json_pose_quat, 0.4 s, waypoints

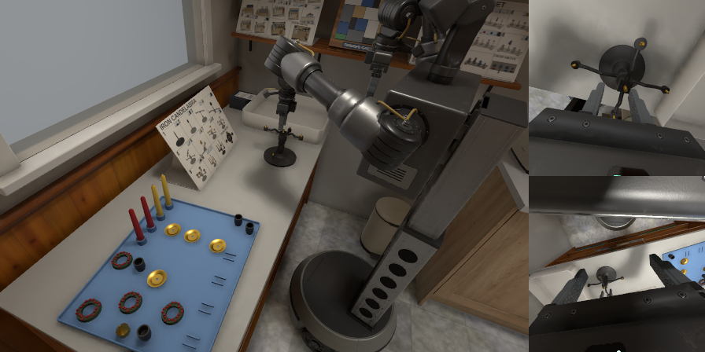R 210 14 462, 0 0 -100, -26 97 0, 110. L 539 -37 188, 1 0 -100, 34 -94 0, 43. Base. Camera 0 866 766, 43 -64 -64, -79 -61 8
{"right": {"position": [0.210, 0.014, 0.462], "rotation": [0.001, -0.131, 0.991, 0.001], "gripper": 0.110}, "left": {"position": [0.539, -0.037, 0.188], "rotation": [0.001, -0.985, -0.174, -0.006], "gripper": 0.043}, "base": [0.000, 0.000, 0.000]}

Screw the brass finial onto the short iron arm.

{"right": {"position": [0.210, 0.015, 0.462], "rotation": [0.001, -0.131, 0.991, 0.000]}, "left": {"position": [0.516, 0.107, 0.200], "rotation": [0.007, -0.961, -0.275, -0.026]}, "base": [0.000, 0.000, 0.001]}
